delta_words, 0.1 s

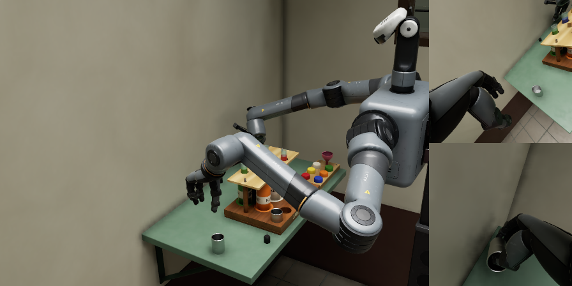R 108 908 1909, -32 90 28, 52 -8 85, 29, tips 17 26 122, 26 71 125, 6 71 124, -13 41 57. L -61 692 1127, 0 100 0, 65 0 -76, 50, tips 17 -14 123, 27 -79 124, 6 -80 125, -13 -40 66. Base. Camera 960, -2 41 91, 100 5 0

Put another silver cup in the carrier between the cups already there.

R right 0 open 2t500495501i500499499m500498499r500501500 L right 0t500500500i500500500m500500500r500500500
